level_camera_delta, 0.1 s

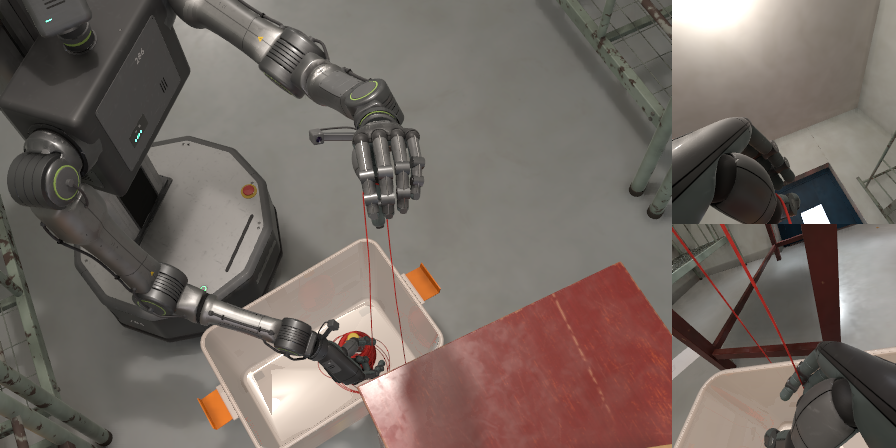R -90 1980 635, 60 64 48, 36 32 -87, 22, tips 18 28 148, 18 84 149, 8 51 88, -12 48 78, -25 47 70. L -37 989 516, 8 10 -99, -4 99 10, 13, tips 18 -40 148, 25 -71 149, 5 -72 149, -15 -72 145, -33 -75 130. Camera 2321, -8 89 45, 100 9 0

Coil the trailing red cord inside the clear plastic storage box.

R499499499500500500501t500500500i500499500m500500500r500500500l500500500 L500500500500500500501t500500500i500500500m500500500r500500500l500500500
